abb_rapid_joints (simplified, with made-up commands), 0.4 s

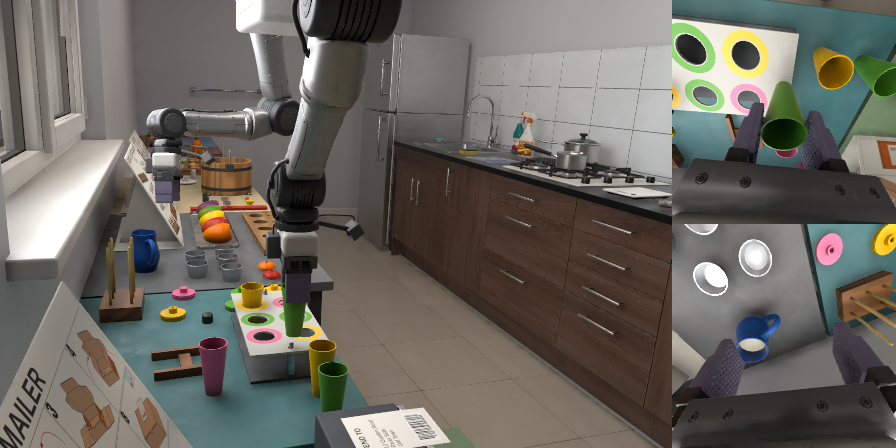R joints -20 18 -19 117 17 -87 35, 244 -183 985, 1 15 -99, 18 97 15, 94. L joints 8 69 -96 115 3 -46 85, 59 362 938, 0 0 -100, 9 100 0, 41. Torso joints 666. Base. Camera 265 1199 1262, -30 -92 -24, -95 30 4
T_ROB_R: MoveAbsJ [-20.2,18.0,-19.0,117.1,16.9,-87.4,34.8], v10, fine, tool0;
T_ROB_R: g_MoveTo 94.0;
T_ROB_L: MoveAbsJ [7.8,68.8,-96.2,114.6,2.6,-45.8,85.1], v10, fine, tool0;
T_ROB_L: g_MoveTo 41.1;
Set_torso [665.8];
Set_base [0.0,0.0,0.0];

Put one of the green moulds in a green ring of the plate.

T_ROB_L: MoveAbsJ [4.6,57.9,-96.9,119.5,-1.6,-61.6,89.1], v300, fine, tool0;
T_ROB_L: g_MoveTo 38.1;
Set_base [0.0,0.1,0.0];
